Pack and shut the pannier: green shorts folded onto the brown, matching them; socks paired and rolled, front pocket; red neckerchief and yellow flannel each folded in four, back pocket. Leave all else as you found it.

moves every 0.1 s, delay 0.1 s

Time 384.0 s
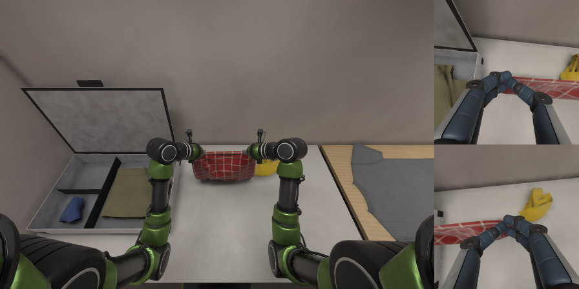C552 R540650354500584554600500501000t500493646i512503647m488504647e557658259 L477650353499584554600500502000t500506645i512499646m488495647e449657258 E500552

R500530469494500500500 L500530469494500500500
R500531470494500500500 L500531469494500500500
R500531470494500500500 L500531470493500500500
R500531470494500500500 L500532470493500499500
R500531470494500500500 L500531470494500499500
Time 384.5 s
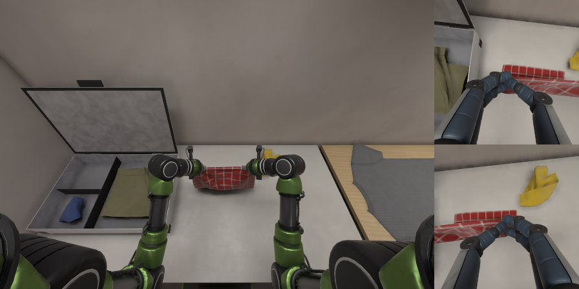C552 R540663342500589546600500501000t500493646i512503647m488504647e557659244 L477663340499589546600500502000t500506645i512499646m488496647e447659244 E500552

R500531470494500500500 L500532470494500500500
R500531469494500500500 L501531470494500500500
R500531469494500500500 L501531470494500500500
R500531470494500500500 L500531470494500500500
R500531470494500500500 L500531470494500500500
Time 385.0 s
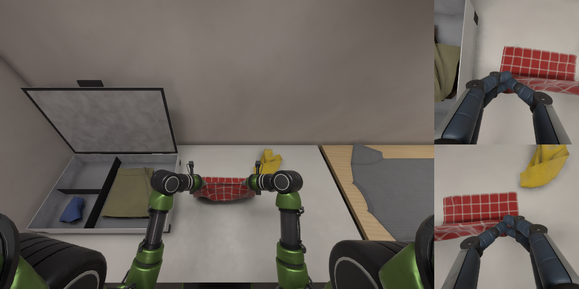C552 R540677328500593538600500501000t500493646i512503647m488504647e557657227 L477677327499593537600500502000t500506645i512499646m488496647e443657228 E500552

R500531470494500500500 L500531471494500500500
R501531470494500500500 L500531471494500500500
R501531471494500500500 L500532471494500500500
R500531471494500500500 L500531471495500500500
R500530473494500500500 L500529473495500500500
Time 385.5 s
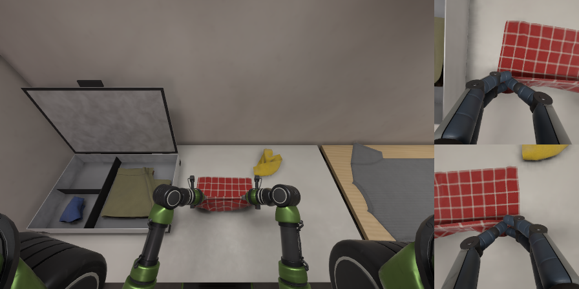C552 R541689318500595531600500501000t500493646i512503647m488504647e557655218 L477689317499595530600500502000t500506645i512499646m488496647e441655219 E500552

R500526476495500500500 L500526476496500500500
R500521481 L500521481496500500500
R500515486497500500500 L500516486
R500509492 L500509492498500499500
hold
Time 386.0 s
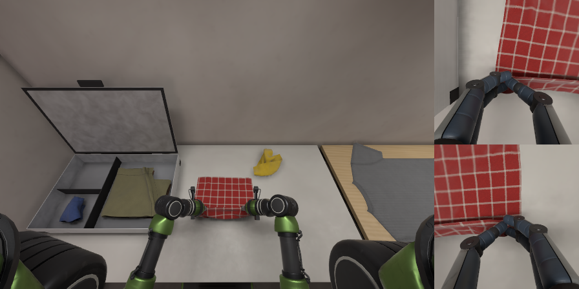C552 R541699309500597525600500501000t500493646i512503647m488504646e556652210 L477699308499597525600500502000t500506645i512499646m488496647e438653211 E500552

L500501498
hold
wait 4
R500500500 L500500501
hold
hold
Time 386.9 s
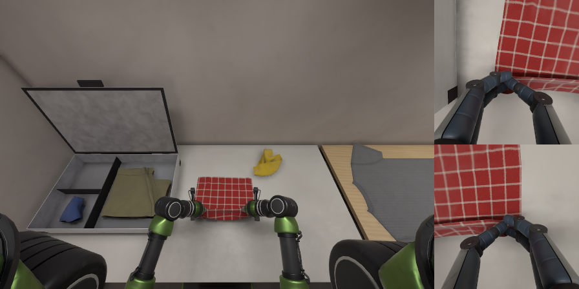C552 R541699309500597524600500501000t500493646i512503647m488504646e556652210 L477699308500597524600499502000t500506645i512499646m488496647e438652211 E500552

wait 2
R500499501 L501499500
R500495504 L501495504
R501490509499500500500 L501490509499501501500
R501485515498500500500 L501484516498501501500
R502481521497500500500 L501481522497501501500
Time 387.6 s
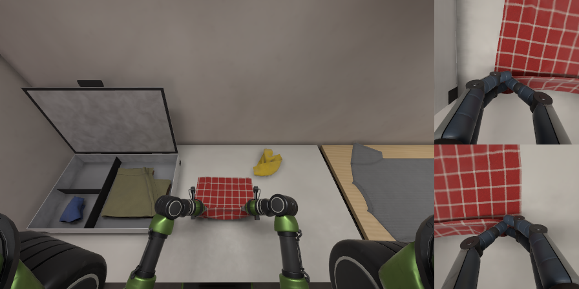C552 R541698310500597524600500501000t500493646i512503647m488504646e556653211 L478698309500597524600500502000t500506645i512499646m488496647e439653212 E500552

R502481526496501500500 L502481527496501501500
R502483529496501500500 L502483531495501501500
R502488531496501500500 L503488533
R502493532496501500500 L502493533496501500500
R502500533 L502499534497501500500
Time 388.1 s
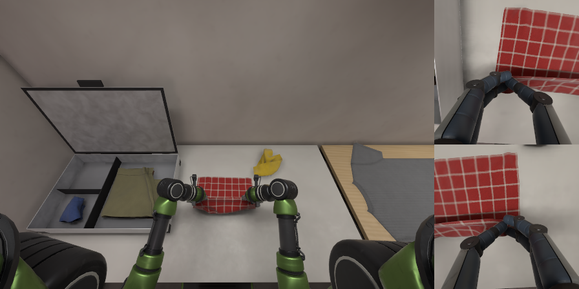C552 R542691321500598519600500500000t500493646i512503647m488504646e557658229 L478691321499598519600501500000t500506645i512499646m488496647e444658231 E500552

R502505533498501500500 L502504534
R502509534498501500500 L503509535498501500500
R503511534 L503512535
R503513533498501500500 L503514534498501500500
R503515531498501500500 L502515533
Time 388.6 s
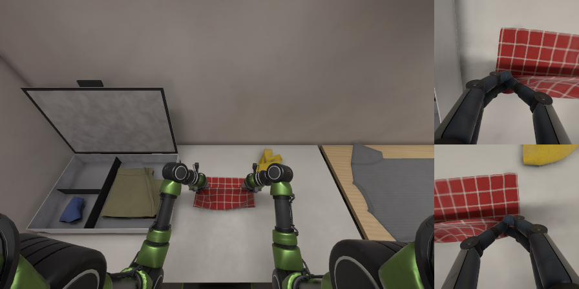C552 R542693334500599515600500499000t500493646i512503647m488504646e557659241 L479693334499599515600501499000t500506645i512499646m488496647e447659243 E500552

R502517530498501500500 L502517531497501500500
R502519528497500500500 L502518529497500500500
R502520525497500500500 L502519526497500500500
R501519521497500500500 L501519522498500500500
R501516516 L501516517498500500500
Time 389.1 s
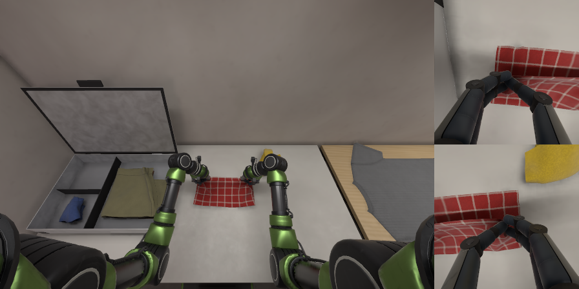C552 R543701346500599511600500498000t500493646i512503647m488504646e558658254 L480701347499599511600501498000t500506645i512499646m488496647e449658256 E500552

R500512511499500500500 L500513512
R500507506
hold
L500500500
hold
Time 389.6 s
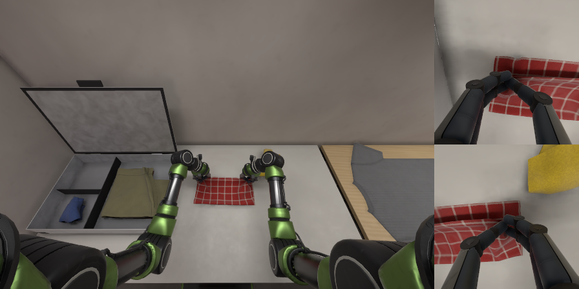C552 R543706351500600509600500498000t500493646i512503648m488504646e558657259 L480706352499600509600501498000t500506645i512499646m488496647e450657262 E500552

hold
R501501501499500500500 L500502502499500500500
R501504504 L500505505
R501508507498500500500 L500508508498500500500
R501511510497500500500 L500511511497500500500
R501513511497500500500 L500514512497500500500
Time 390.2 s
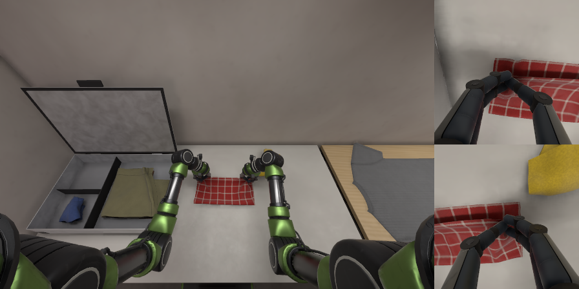C552 R544707352500600508600500498000t500493646i512503648m488504646e558657261 L480707353499600508600501498000t500506645i512499646m488496647e450656264 E500552

R501515511496500500500 L501515512496500500500
R501515510496500500500 L501515511496500500500
R501514509496500500500 L501514510496500500500
R501511507 L500512507
R500508504498500500500 L500508505498500500500
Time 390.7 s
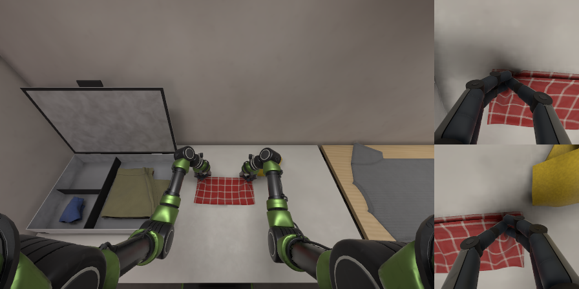C552 R544713356500600502600500498000t500493646i512503648m488504646e558655268 L481713358499600502600501498000t500506645i512499646m488496647e451654271 E500552

R500505502 L500505502
hold
hold
hold
hold
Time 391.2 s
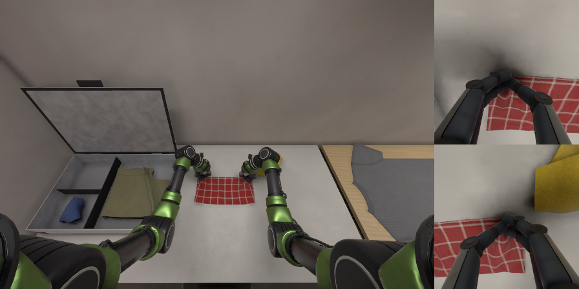C552 R544716358500600500600500498000t500493646i512503648m488504646e558655271 L481716360499600500600501498000t500506645i512499646m488496647e451653274 E500552

Rt500509496i500493496m500495497 Lt500492496i500504498m500507497
Rt500498498i500505498m500506499 Lt500504499i500492500m500495499
Rt500485500i500514499m500518500 Lt500516500i500481501m500485500
Rt500480501i500520500m500521501 Lt500520501i500476501m500479500
Rt500483501i500519501 Lt500516501
Rt500492500i500511500
hold
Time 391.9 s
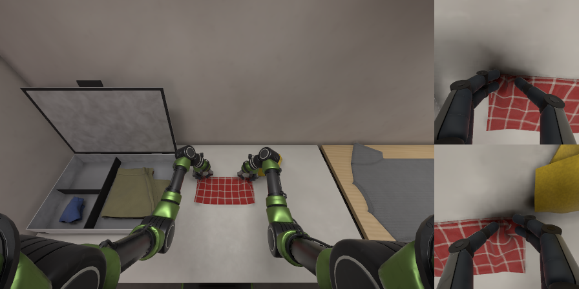C552 R544716358500600500600500498033t500474646i512523647m488524647e558655271 L481716359499600500600501498032t500525646i512476647m488476646e451653274 E500552

hold
hold
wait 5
R500494499 L499494499
R500487499 L498488498500500499500
R500479498501501500500 L498479498
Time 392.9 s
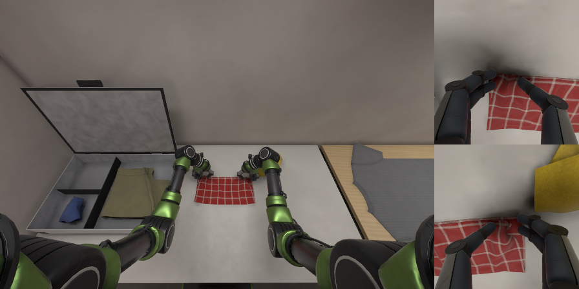C552 R544714358500600500600500498036t500473645i512526646m488526647e558655271 L480715359500600500600500498036t500527646i512474647m488474646e451653274 E500552

R499474497502501500500 L499474496501500499500
R497470494504501500500 L502469494505500500500
R494468492507500500500 L504467491507500500500
R491469490508500500500 L507469489509500500500
R489472488508500500500 L509472488508500500500
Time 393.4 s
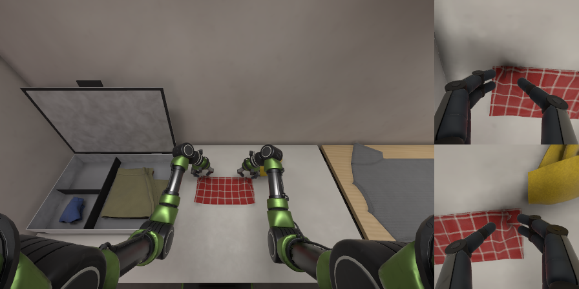C552 R543704356500600506600500497036t500473645i512526646m488526647e558656267 L481704358500600505600500498036t500527646i512474647m488474646e451654270 E500552

R489478489507500500500 L509479489507500500500
R491484490505500500500 L507484491505500500500
R494490494 L505491494
L502495497
R499498499
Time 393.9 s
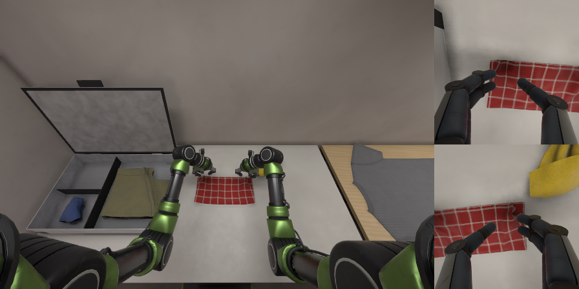C552 R539696353500599513600500497036t500473645i512526646m488526647e557657260 L484697355500599514600500498036t500527646i512474647m488474646e451656264 E500552

hold
hold
R497500492 L503499500
R494500484 L507500500
R490500474499500500500 L513500502499500500500
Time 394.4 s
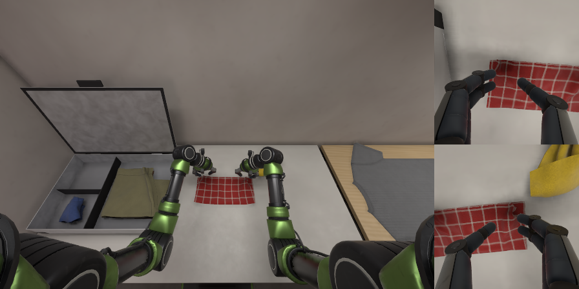C552 R539696352500599513600500497036t500473645i512526646m488526647e557657260 L485697355500599513600500498036t500527646i512474647m488474646e451656264 E500552

R486500468498499500500 L517501502498500500500
R482501464497499501500 L521502503497499500500
R479502464 L524503503497499500500
R477503466497500501500 L525504503497499500500
R476503469497500500500 L526504502497499500500
